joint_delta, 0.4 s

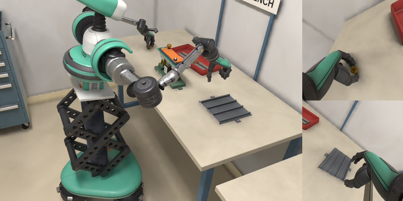R joints 93 88 -64 109 82 -74 22, 491 -410 1074, 1 0 -100, 100 -1 1, 65, tips 15 6 125, 24 86 126, 6 87 125, -10 40 66, -21 39 59. L joints 110 76 -118 106 49 -64 83, 526 427 868, 1 0 -100, -77 -63 -1, 36, tips 15 -21 124, 24 -72 126, 6 -72 125, -10 -40 66, -22 -39 60. Torso joints 231. Base. Camera -279 -1309 1750, 35 73 -58, 91 -41 2

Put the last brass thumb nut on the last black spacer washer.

R500500500500500500500501t500499500i500500500m500500500r500500500l500500499 L498499500499499501502491t500496500i500506500m500505500r500500500l500500500 B500500500
